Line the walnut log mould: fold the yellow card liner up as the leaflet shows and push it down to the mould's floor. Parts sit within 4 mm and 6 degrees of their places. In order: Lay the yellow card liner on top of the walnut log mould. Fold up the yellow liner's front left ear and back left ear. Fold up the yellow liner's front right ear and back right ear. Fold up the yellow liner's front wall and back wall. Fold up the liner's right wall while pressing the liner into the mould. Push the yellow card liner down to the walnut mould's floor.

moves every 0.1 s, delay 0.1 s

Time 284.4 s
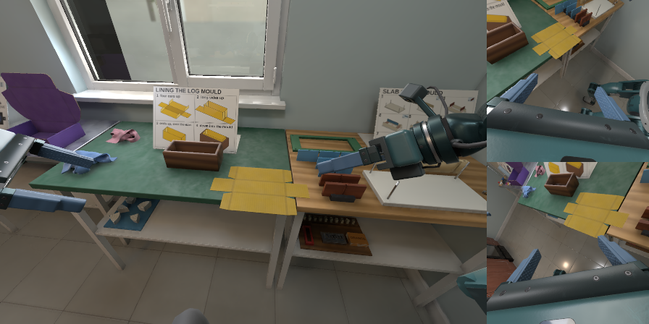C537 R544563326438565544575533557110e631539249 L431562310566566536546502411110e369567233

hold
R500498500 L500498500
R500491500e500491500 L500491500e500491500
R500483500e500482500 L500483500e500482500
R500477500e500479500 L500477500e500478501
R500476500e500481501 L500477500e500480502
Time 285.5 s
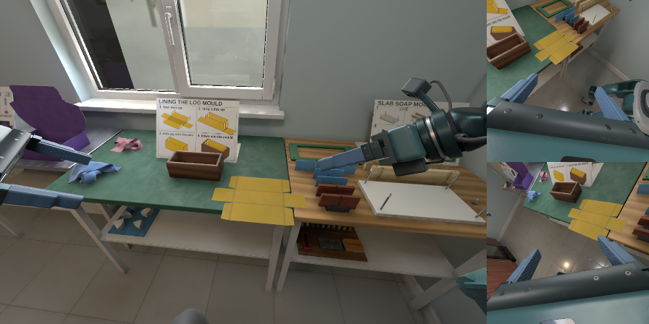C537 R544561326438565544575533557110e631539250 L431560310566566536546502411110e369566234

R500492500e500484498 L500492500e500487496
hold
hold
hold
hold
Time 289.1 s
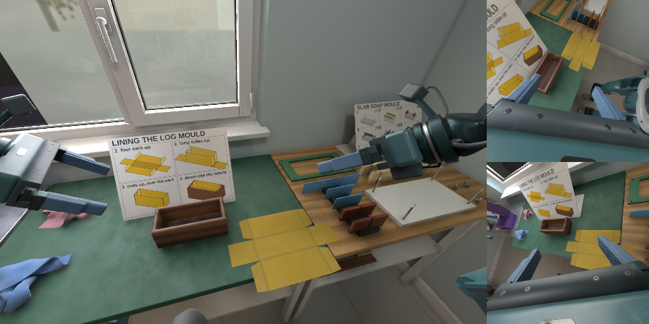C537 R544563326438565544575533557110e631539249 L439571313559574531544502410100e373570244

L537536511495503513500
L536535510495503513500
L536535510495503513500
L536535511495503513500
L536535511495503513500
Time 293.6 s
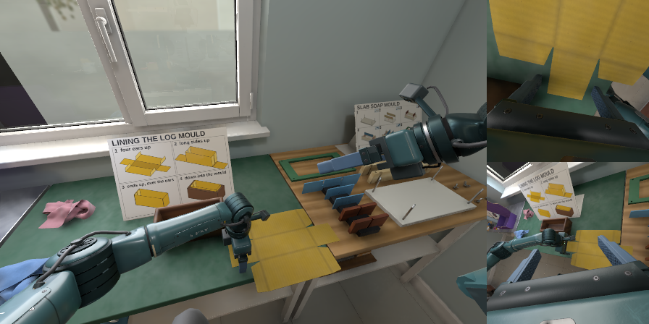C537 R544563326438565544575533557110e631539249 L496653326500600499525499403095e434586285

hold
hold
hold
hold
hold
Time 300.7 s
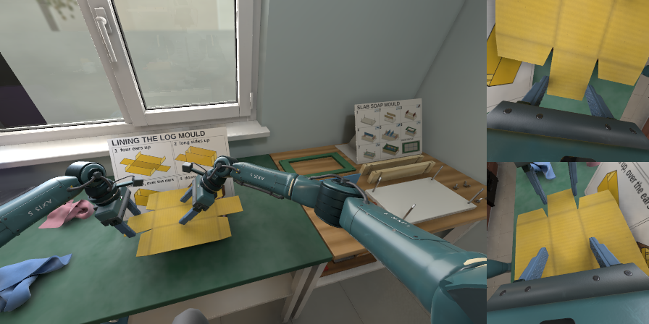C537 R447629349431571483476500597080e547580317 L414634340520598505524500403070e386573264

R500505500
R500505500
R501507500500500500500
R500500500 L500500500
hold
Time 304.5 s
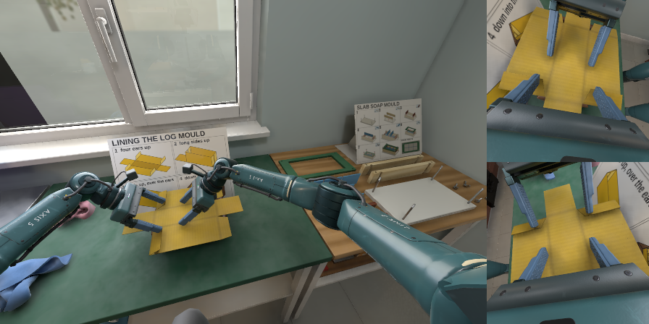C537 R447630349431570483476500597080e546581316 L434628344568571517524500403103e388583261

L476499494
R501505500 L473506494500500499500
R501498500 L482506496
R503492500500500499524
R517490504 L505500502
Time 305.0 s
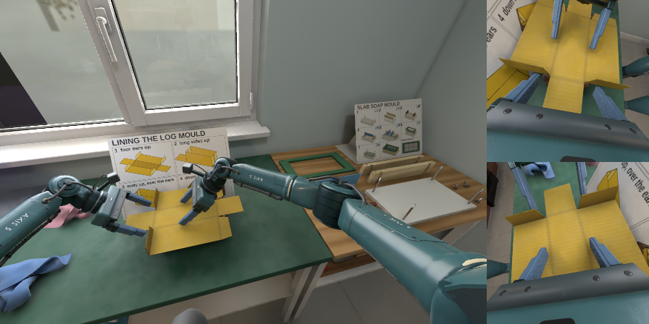C537 R447628349431571483477500597082e548580317 L424629342569571517524500403103e386582257

R533494507 L511500503
R540497509 L513500504
R539497509 L513500504
R539497509 L512500503
R539498509 L512500503
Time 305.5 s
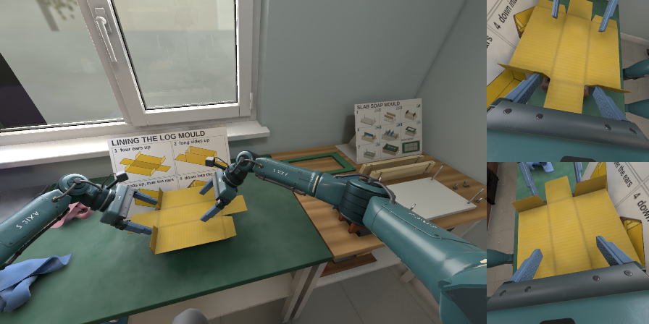C537 R467626354431571484477500597104e564580316 L431629344569571517524500403103e387582260

R539498509 L512500503
R539498509 L512500504
R540498509 L512500504500501500500
R538497509 L512501503
R531498507 L510501502
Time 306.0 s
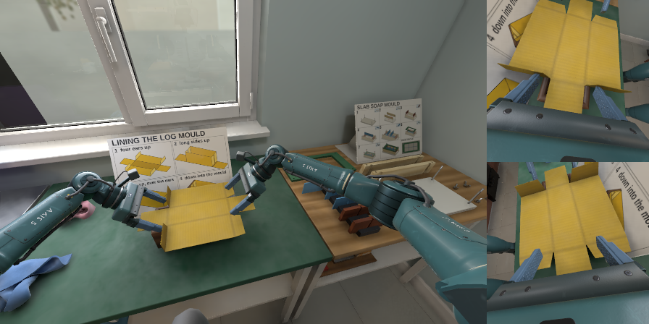C537 R489624359431570483477500597104e578578313 L437629345569571516523500403103e390583262

R523499505 L507497502
R519503504 L502483501
R518506504 L500471501499498501506
R513507503 L504475503494487504500
R508506502 L509489505488476507500
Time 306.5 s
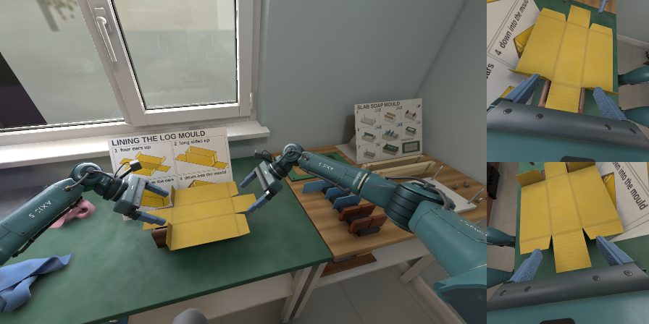C537 R500626362431570483476500597104e583578312 L440620347565573519531497405109e388579263

R504506501 L512497507486472509500
R502506501 L514500507486471509500
R501507501 L515501506486471509500
R501507500 L514501506486471509500
R502506500 L514500506486470509500
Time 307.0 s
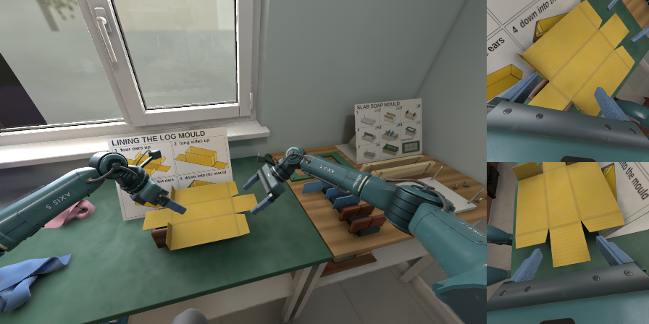C537 R501630362431570483477500597104e583579311 L447619350539589525577484438109e391574270

R502506500 L514500505486470509500
R499508500 L514500504486471508500
R496511500 L513500503486472508500
R494511499 L514502503487473509500
R493510498 L516505503487473508500
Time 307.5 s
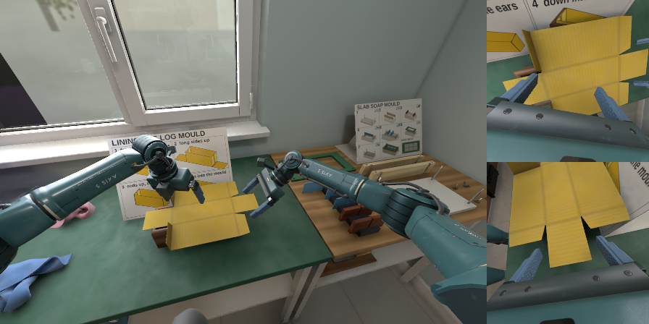C537 R500634362431570483476500597104e581581311 L455620352512598514599489491109e406568283

R490509498 L518513503488474508500
R486507497 L519520504489478507500
R485504496 L514522503494487504500
R486501496 L508520501
R490500498 L503512500
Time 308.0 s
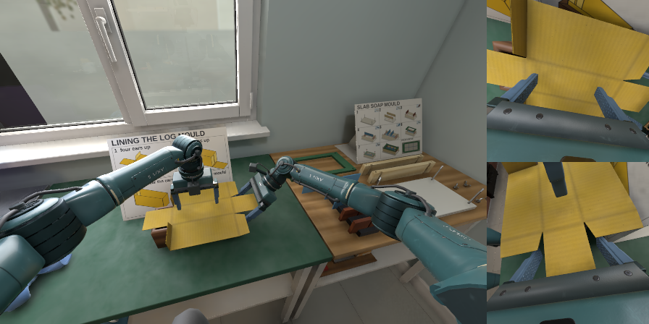C537 R493637360431571483476500597104e577583311 L463629354500600500597500524109e423569290

hold
R501500500 L500500501500500500500
hold
hold
hold
hold
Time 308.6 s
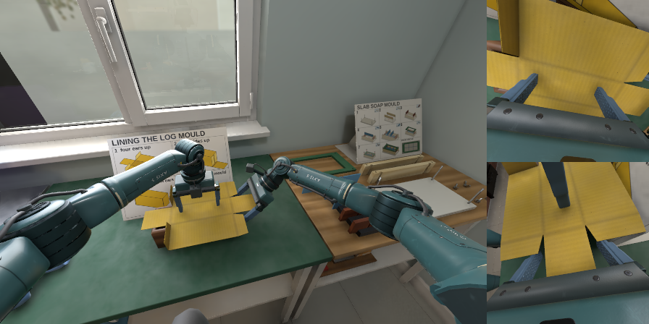C537 R492637360431571483477500597104e576583312 L463630354500600500597500524109e424570290

L501499500
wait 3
L501501500
L503502500
L504503500
L503504500
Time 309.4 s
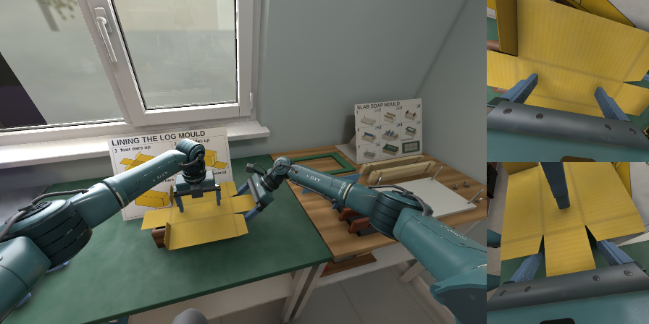C537 R492637360431571483477500597104e576583312 L464631354500600500597500524109e425570290

L501505500
L500506500
L500506500
L500500500
hold
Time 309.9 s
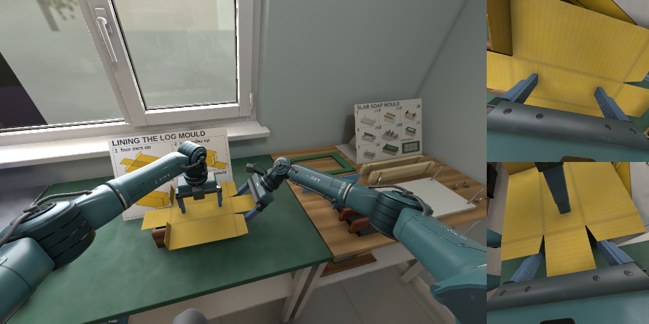C537 R492637360431571483477500597104e576583312 L465632354501600500597499524109e425570290

hold
hold
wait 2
L500502500
R500498500 L500504500
R501488500
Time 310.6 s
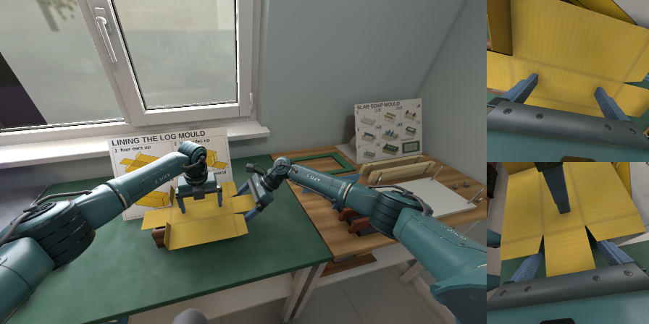C537 R492637360431571483477500597104e576583312 L465632354501600500597499524109e425570290

R500477501 L499504500
R493475500
R484480497
R476488495
R471495494
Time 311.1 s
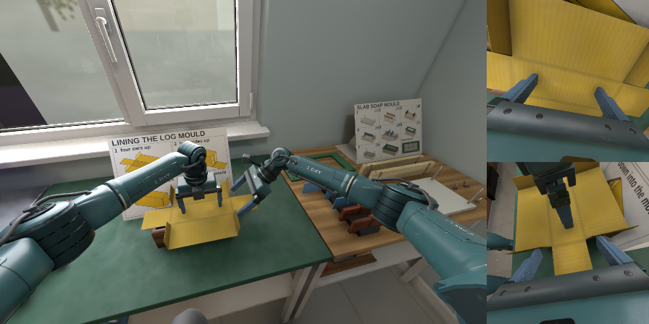C537 R487627359431571483477500597104e576579314 L465632354501600500597499524109e425571290

R476503495
R484507497
R492506498
R496503499
hold
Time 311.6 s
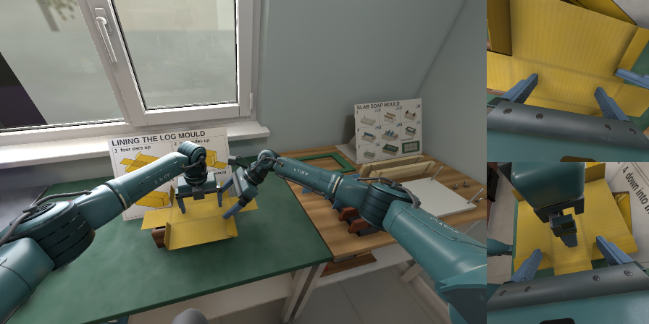C537 R479628357431571483476500597104e571580315 L465632354501600500597499524109e425570290

hold
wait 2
R501501501
R501502501
hold
hold
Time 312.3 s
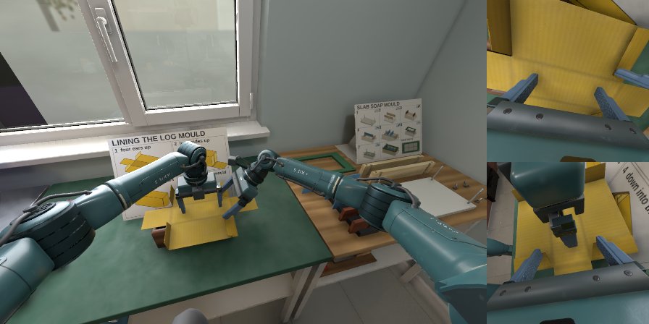C537 R479628357431570483476500597104e571581315 L465632354501600500597499524109e425570290

hold
R509486503500501500506
R520473505
R527480507
R530496507
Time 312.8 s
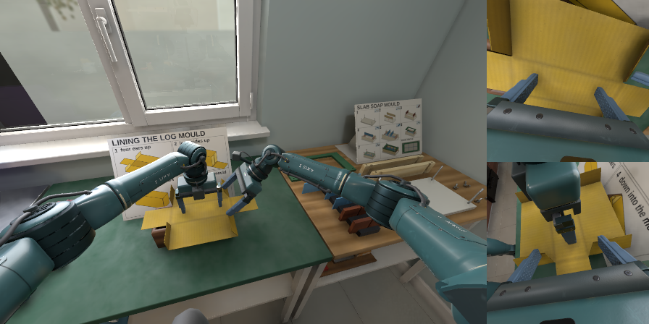C537 R485621359431571484478500597110e577577314 L465632354501600500597499524109e425571290

R530507507
R526513506
R510519503
R494523499
R484523497
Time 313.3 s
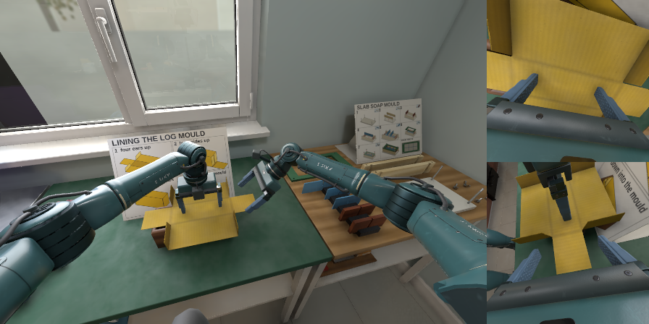C537 R496628361431570484477500597110e580580312 L465632354501600500597499524109e425570290

R481521497
R480521496
R481518496
R488506497
R495494500
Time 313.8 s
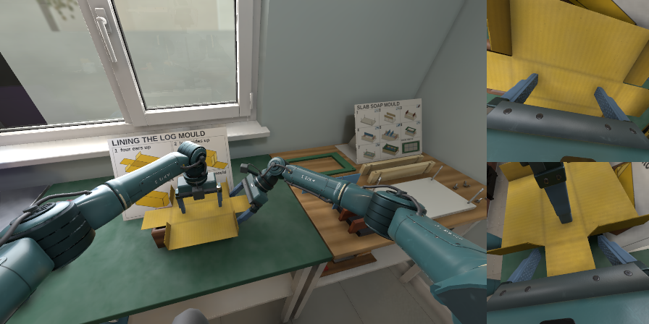C537 R486638359431570484477500597110e573584312 L465632354501600500597499524109e425570290

R499486501
R500484500
R498480500
R496478500500500501480
R494482500
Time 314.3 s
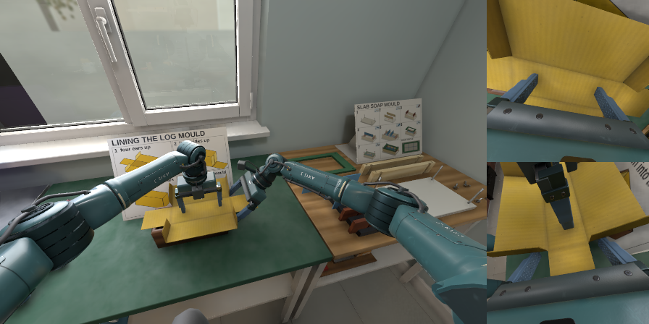C537 R486632359432572484478500597110e575581313 L465631354502600500597498523109e425570290

R492488499500499502465
R491492499
R493495499
R495498499
R496500499 L501503500
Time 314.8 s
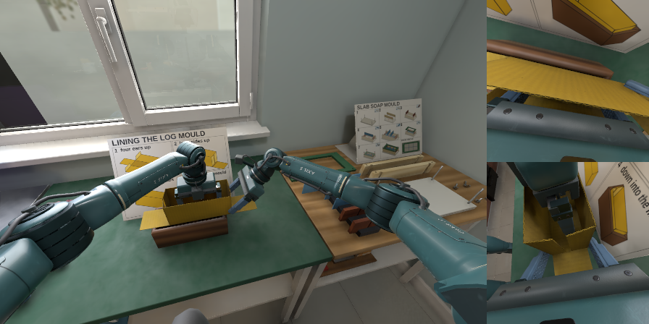C537 R484628359431571484477500597074e574580314 L465632354501600500597499524109e425571290

R497501499500500500497 L501500500
L501497500
L501497500
R501501500 L500498500
hold
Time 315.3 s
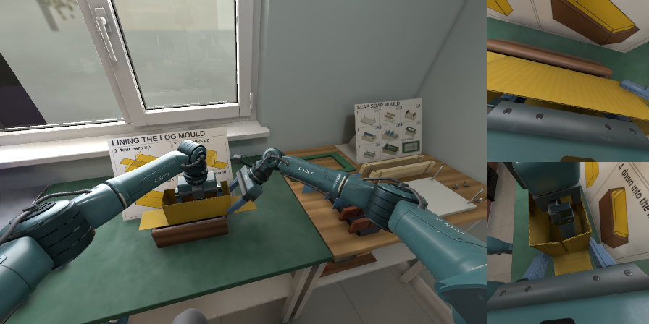C537 R483627358431571484477500597072e574580314 L465631354500600500597500524109e425570290

hold
hold
L498500499
L496500499
L496500499500501500500
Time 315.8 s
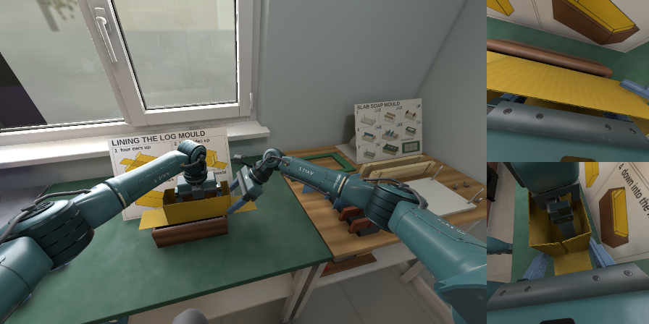C537 R483627358431571484477500597072e574580314 L464631354500600500597500524109e425570290

L497500499
L498501499
L499502500
R500500500500499498500 L500502500500500498500
R500500500500499497500 L500503500501500497500
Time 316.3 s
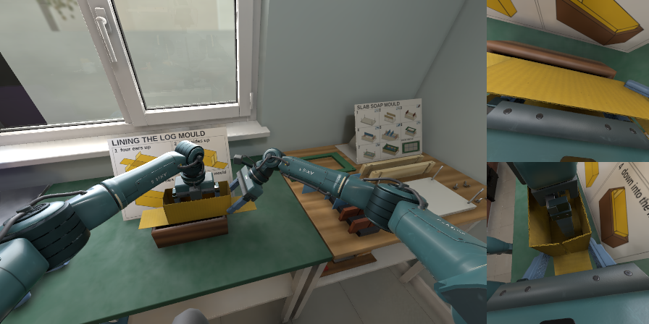C537 R483627358432571483476500597072e574580314 L463632354501600500597499523109e423570290

R499500500501500496500 L499504501501500496500
R499500500501500496500 L500503500501500496500
R499500500501500496500 L500504500501500496500
R499500500501500496500 L500504500501500496500
hold
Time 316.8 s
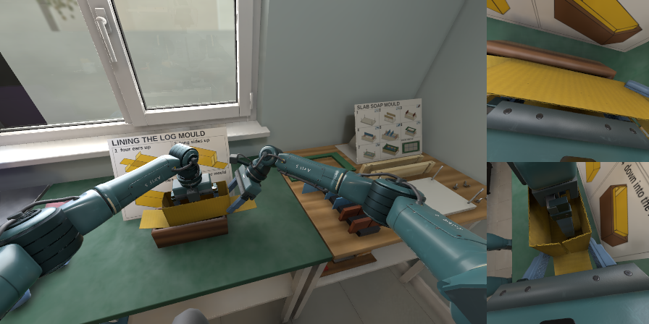C537 R483627358437576485476500597072e572578316 L463633354509600502597491523109e420572288

hold
hold
R498500500500500498500 L499503500500500498500
R496501499501500497500 L497505500500500497500
R491501498 L492504498
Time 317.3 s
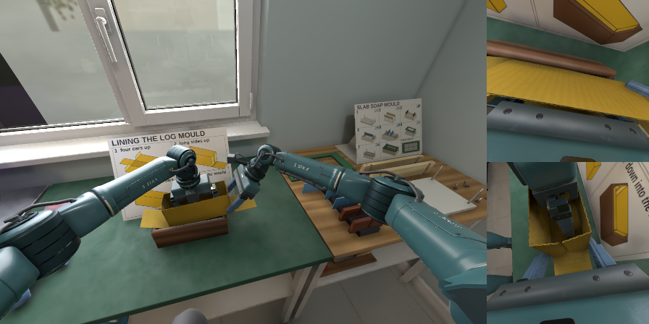C537 R482627358440578485476500597073e571577316 L463634354512599502597488523110e419573287

R486502496 L487504497
R484502496 L485504496500500500500
R486501496499500500490 L486504496
R490501498500500500490 L489503497
R494500499 L493502498
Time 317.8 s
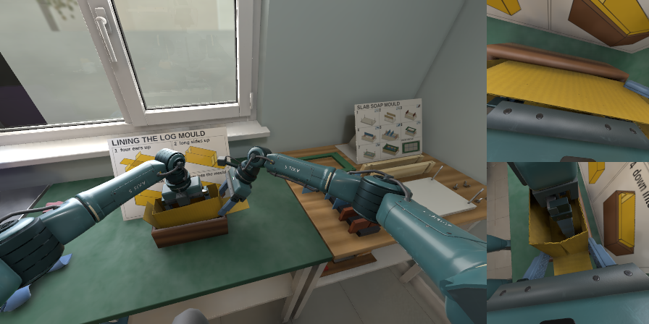C537 R475628356440579485476500597071e567577317 L456635352513599503597487523110e413574285

R496500499 L496501499
R498499500500500500517 L497501500
R499498500
R501496501500500501500
R511492503499500504500
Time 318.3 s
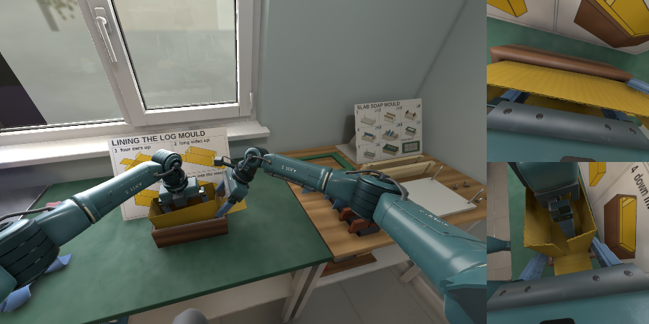C537 R474627356440579486476500597088e566577317 L455635352512599503597487523110e412574284

R520488505498500506500
R525487505498500507500
R526488506498500508460
R531493508499500505460
R536500508499500501460
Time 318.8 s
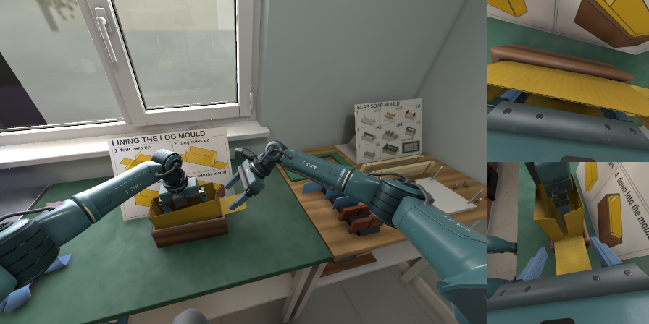C537 R488621360431571484477500597075e578577314 L455635352512599503597487523110e412574284

R537505508
R534509508500499500500
R523517506
R509524503500500500500
R492527498
